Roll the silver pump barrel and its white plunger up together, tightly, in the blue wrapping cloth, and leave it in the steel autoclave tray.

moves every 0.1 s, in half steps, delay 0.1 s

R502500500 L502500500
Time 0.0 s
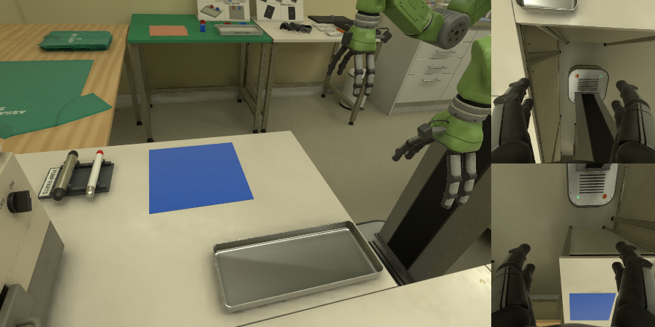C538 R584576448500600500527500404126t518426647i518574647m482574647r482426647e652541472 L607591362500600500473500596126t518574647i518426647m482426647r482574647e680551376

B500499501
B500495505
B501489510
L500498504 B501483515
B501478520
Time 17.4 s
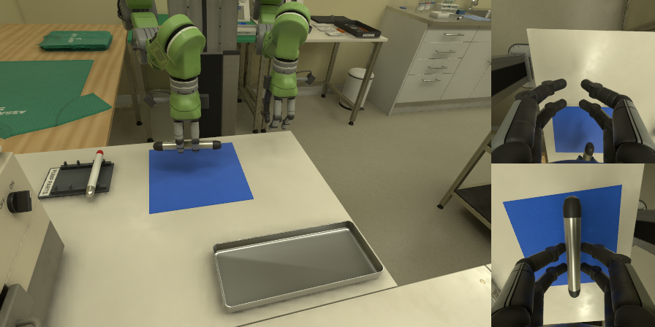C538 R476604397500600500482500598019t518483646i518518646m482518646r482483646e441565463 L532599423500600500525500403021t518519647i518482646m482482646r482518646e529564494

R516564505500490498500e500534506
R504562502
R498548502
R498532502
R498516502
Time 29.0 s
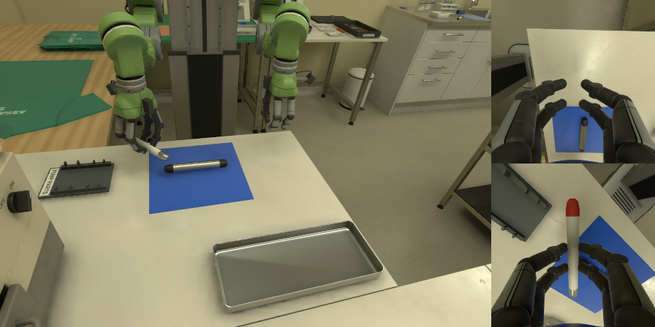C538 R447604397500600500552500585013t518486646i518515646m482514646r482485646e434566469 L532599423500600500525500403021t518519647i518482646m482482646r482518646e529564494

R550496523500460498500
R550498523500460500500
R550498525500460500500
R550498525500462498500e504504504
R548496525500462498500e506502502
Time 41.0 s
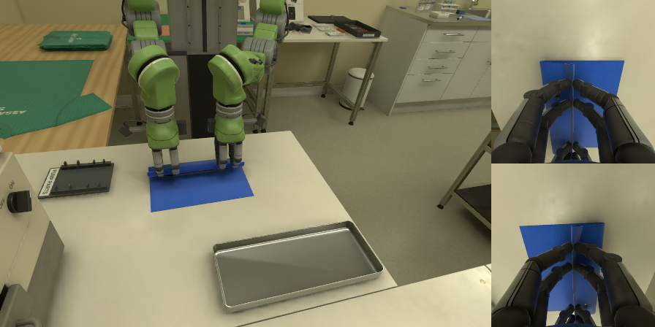C538 R463615384500600500475500597000t518493647i518509647m482507647r482491648e440571456 L500615394500600500525500403000t518506648i518490648m482492648r482508648e519568467

R501500492t500493499i500506499m500507499r500494499 L503500492t500508499i500495499m500494499r500507499
R501500492t500492500i500507500m500508500r500493500 L503500492t500508500i500494500m500493500r500507500
R503502492t500496500m500506500r500495500 L503502492
R504512494i500502500m500502500r500498500 L504510494t500502500m500498500r500502500
R502520496 L502520496
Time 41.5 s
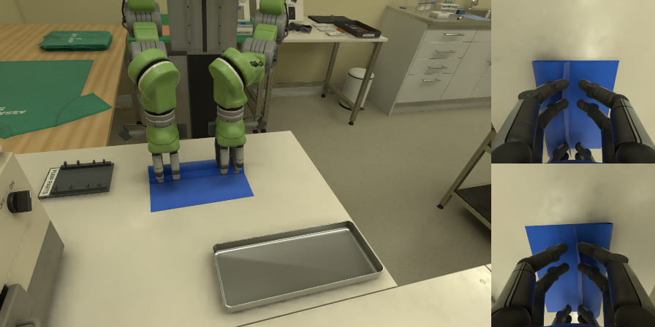C538 R464616381500600500475500597014t518485646i518515646m482515646r482485646e441571453 L500616391500600500525500403014t518515647i518485646m482485646r482515647e519568465

R502526496 L502526496t500499500
R502522496 L502522496
R502502496 L504504496i500501500
R502480496 L502480496
R502462496 L502462496
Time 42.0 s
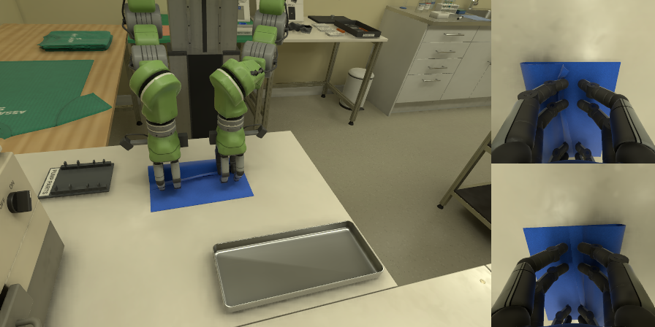C538 R464620380500600500475500597014t518485646i518515646m482515646r482485646e441573452 L501620389500600500525500403013t518514647i518485646m482485646r482515646e519570464

R502456498 L502456498
R502468500 L502470500
hold
hold
hold
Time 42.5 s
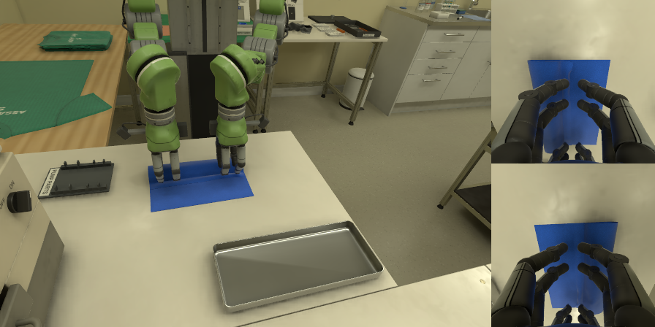C538 R464613379500600500475500597014t518485646i518515646m482515646r482485646e442570450 L501613388500600500525500403012t518514647i518486646m482485646r482515646e518566462

R502496506494496502500t500494500i500507500m500506500r500494500 L512484505t500506500i500494500m500494500r500506500
R505492510488490507500t500488500i500512500m500512500r500488500 L527470508t500512500i500488500m500489500r500511500
R509488513481484511500t500483500i500517500m500517500r500483500 L549462513t500516500i500483500m500484500r500516500
R511486517477478513500t500482500i500519500m500519500r500481500 L567464514t500518500i500481500m500482500r500518500
R513486517475476516500t500482500i500519500m500519500r500481500 L583472511t500516500i500483500m500482500r500517500
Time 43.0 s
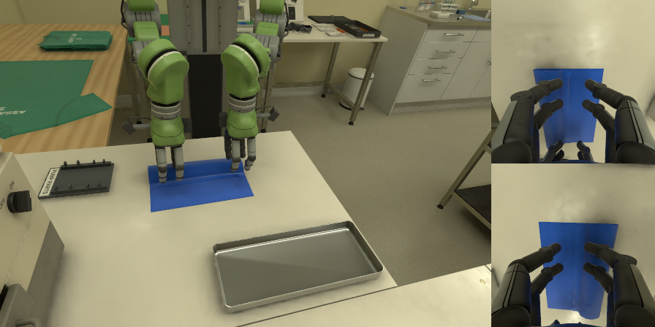C538 R465611380495599490466508594040t518472646i518527646m482527646r482473647e442571454 L508607390500600500525500403038t518527647i518474647m482474646r482526646e521564464

R511486515475476516500t500483500i500518500m500518500r500482500 L591482506i500488500m500488500r500512500
R511486515475474516500 L590490504
R511486515475474516500 L582492505
R511488517475476514500i500503500 L564492504
R509488517473476514500 L546494503
